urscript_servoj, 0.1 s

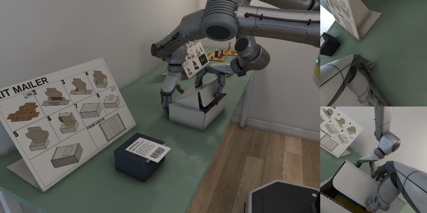R joints 115 13 -106 108 -121 89 -40, 528 54 905, 32 -9 -94, 91 -24 33, 68, tips 12 9 134, 25 92 135, 6 93 135, -11 93 131. L joints 97 28 -114 62 -68 68 -71, 667 44 824, -27 -38 -88, -36 -81 46, 98, tips 9 6 134, 25 -108 135, 6 -108 135, -11 -109 132. Torso joints 659. Base. Camera 405 978 1282, 30 -84 -45, -94 -33 0
servoj([2.0041, 0.2345, -1.8513, 1.8913, -2.1048, 1.5591, -0.7051]) # right
rq_move(88) # right
set_thumb([0.012, 0.009, 0.134]) # right
set_index([0.025, 0.092, 0.135]) # right
set_middle([0.006, 0.093, 0.135]) # right
set_ring([-0.011, 0.093, 0.131]) # right
servoj([1.6872, 0.4896, -1.9925, 1.0851, -1.1923, 1.1883, -1.2333]) # left
rq_move(15) # left
set_thumb([0.009, 0.006, 0.134]) # left
set_index([0.025, -0.108, 0.135]) # left
set_middle([0.006, -0.108, 0.135]) # left
set_ring([-0.011, -0.109, 0.132]) # left
set_torso([0.659])
set_base([0.000, 0.000, 0.0000])

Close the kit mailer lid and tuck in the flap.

servoj([1.9930, 0.1379, -1.8972, 1.8900, -2.1629, 1.6549, -0.6027]) # right
rq_move(125) # right
set_thumb([0.013, 0.012, 0.134]) # right
set_index([0.025, 0.091, 0.135]) # right
set_middle([0.007, 0.092, 0.135]) # right
set_ring([-0.011, 0.094, 0.131]) # right
servoj([1.6875, 0.4896, -1.9927, 1.0858, -1.1928, 1.1878, -1.2322]) # left
rq_move(13) # left
set_ring([-0.012, -0.109, 0.132]) # left
set_base([0.000, 0.000, -0.0001])
